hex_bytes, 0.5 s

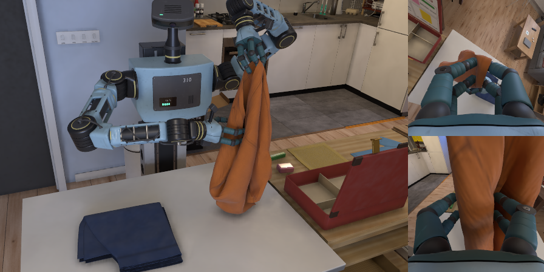R 130 557 1090, 85 21 48, 49 0 -87, 60, tips 19 -39 131, 19 37 131, -19 38 131, -19 -37 131. L 173 340 1093, 23 77 -60, -61 -37 -71, 0, tips 18 9 129, 19 -4 127, -19 -6 128, -19 6 128. Base. Camera 1677, 2 47 88, 100 -4 0

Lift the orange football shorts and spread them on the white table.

7FE8357FF800800800FFF80099977E8005CC70C8005CB70C800A2E70C800800800800800800FFF800800800800800800800800800800800800800800800
